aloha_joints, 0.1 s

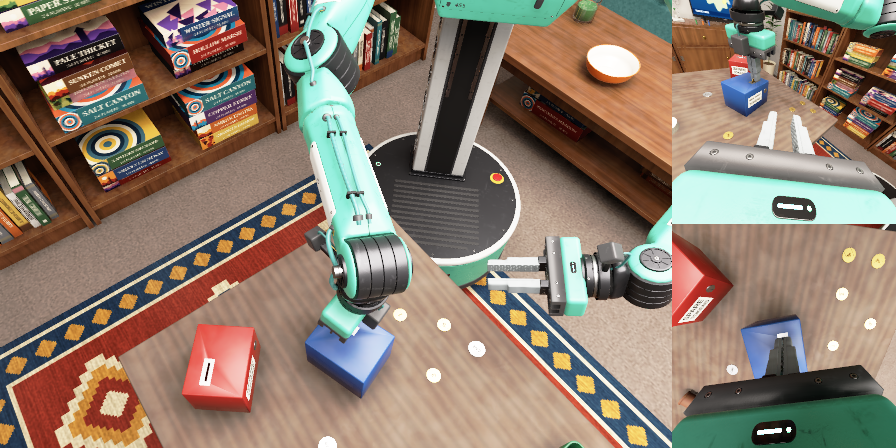R joints 76 11 -65 36 57 -99 138, 788 -212 101, -8 -17 -98, -89 45 0, 1. L joints 64 27 -73 68 141 -53 96, 698 10 144, -1 -97 -26, -100 1 0, 22. Torso joints 629. Camera 1099 -178 822, -56 -9 -83, -15 99 0
[1.111, 0.476, -1.267, 1.183, 2.463, -0.919, 1.675, 0.20, 1.325, 0.186, -1.135, 0.629, 0.997, -1.731, 2.414, 0.01, 0.629]

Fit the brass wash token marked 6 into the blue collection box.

[1.111, 0.476, -1.267, 1.183, 2.463, -0.919, 1.675, 0.20, 1.325, 0.186, -1.135, 0.630, 0.996, -1.731, 2.415, 0.14, 0.629]
